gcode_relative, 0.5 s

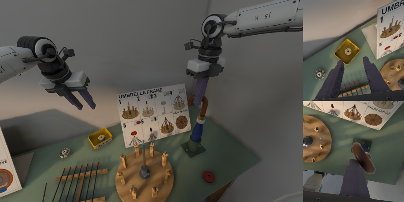R 441 -401 314, 0 1 -100, 1 -100 -1, 0. L 658 -2 286, 28 -22 -94, -45 -89 7, 45. Base. Camera 149 -41 601, 74 -39 -56, -46 -89 0

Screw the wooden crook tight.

T1 G91 G1 X9.0 Y-2.5 Z0.0
